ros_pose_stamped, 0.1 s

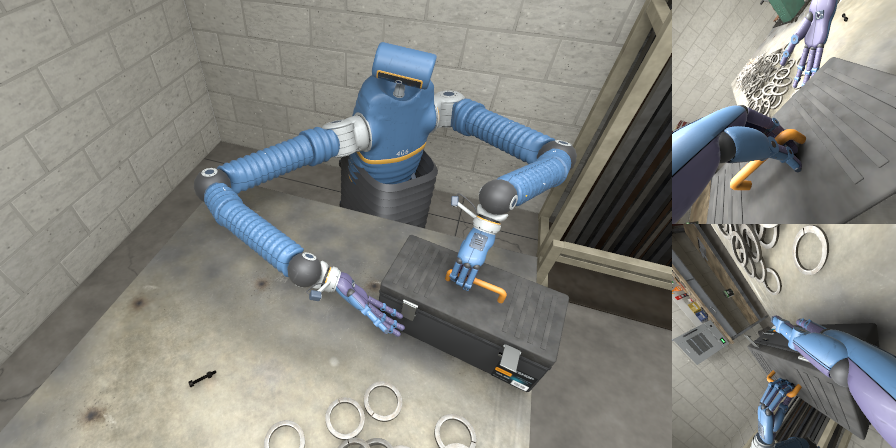R 783 -437 268, 49 78 38, 35 22 -91, 55, tips 78 101 99, 37 164 107, 6 177 111, -25 167 107. L 774 -228 209, -1 0 -100, -58 81 1, 5, tips 13 -30 144, 23 -52 141, 6 -50 141, -10 -63 137. Camera 1225 -786 1086, -63 28 -72, 41 91 -1
right_pose: {position: {x: 0.7834, y: -0.4372, z: 0.2677}, orientation: {x: -0.547, y: 0.105, z: -0.303, w: 0.773}}
right_gripper: {position: 0.0547}
right_thumb: {thumb_x: 0.0779, thumb_y: 0.1005, thumb_z: 0.0988}
right_index: {index_x: 0.0369, index_y: 0.1639, index_z: 0.1066}
right_middle: {middle_x: 0.0063, middle_y: 0.1766, middle_z: 0.1115}
right_ring: {ring_x: -0.0248, ring_y: 0.1667, ring_z: 0.1072}
left_pose: {position: {x: 0.7743, y: -0.2277, z: 0.2088}, orientation: {x: 0.306, y: -0.952, z: -0.003, w: 0.002}}
left_gripper: {position: 0.0055}
left_thumb: {thumb_x: 0.0134, thumb_y: -0.0304, thumb_z: 0.1438}
left_index: {index_x: 0.0227, index_y: -0.0519, index_z: 0.1405}
left_middle: {middle_x: 0.0058, middle_y: -0.0500, middle_z: 0.1406}
left_ring: {ring_x: -0.0103, ring_y: -0.0634, ring_z: 0.1368}

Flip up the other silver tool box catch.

right_pose: {position: {x: 0.7623, y: -0.4448, z: 0.2596}, orientation: {x: -0.545, y: 0.099, z: -0.288, w: 0.781}}
right_gripper: {position: 0.0550}
right_thumb: {thumb_x: 0.0777, thumb_y: 0.1007, thumb_z: 0.0987}
right_index: {index_x: 0.0370, index_y: 0.1640, index_z: 0.1065}
right_ring: {ring_x: -0.0256, ring_y: 0.1658, ring_z: 0.1079}
left_pose: {position: {x: 0.7754, y: -0.2269, z: 0.1829}, orientation: {x: 0.303, y: -0.953, z: 0.001, w: 0.000}}
left_gripper: {position: 0.0000}
left_thumb: {thumb_x: 0.0153, thumb_y: -0.0397, thumb_z: 0.1438}
left_index: {index_x: 0.0218, index_y: -0.0471, index_z: 0.1401}
left_middle: {middle_x: 0.0058, middle_y: -0.0501, middle_z: 0.1407}
left_ring: {ring_x: -0.0104, ring_y: -0.0633, ring_z: 0.1368}
